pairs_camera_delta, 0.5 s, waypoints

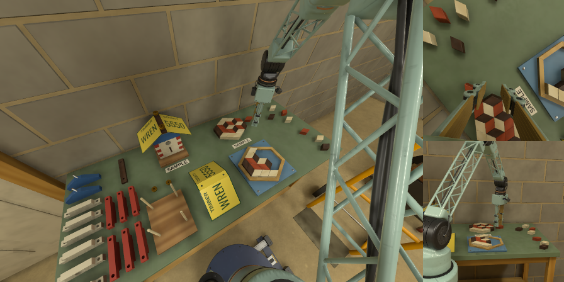R 271 -131 878, 0 65 76, -25 73 -63, 46. Base. Camera 671, 0 -64 -77

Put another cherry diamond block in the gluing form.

position x=-14 y=-55 z=+63 rotation rx=+1.2 ry=-9.2 rz=-10.8 | base forward=+0 left=+0 turn_left=+0.0
